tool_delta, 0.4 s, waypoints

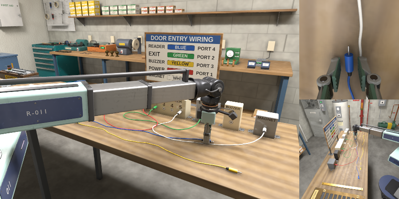R 237 466 784, 0 100 0, -35 0 -94, 26. Base. Camera 1345, 0 35 94, 100 1 0

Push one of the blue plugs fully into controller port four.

R500501500500500500474
